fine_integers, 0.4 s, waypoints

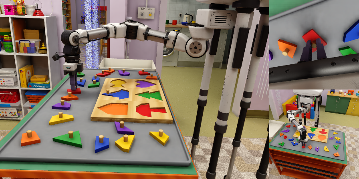R 831 140 35, -1 -1 -100, -6 -100 1, 13. Base. Camera 566 1123 388, -2 -94 -34, -100 0 4
83119,14024,3532,31344,-932,-115,1340,0,0,0

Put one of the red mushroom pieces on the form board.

82540,14286,5379,31345,-932,-106,0,-67,23,-2
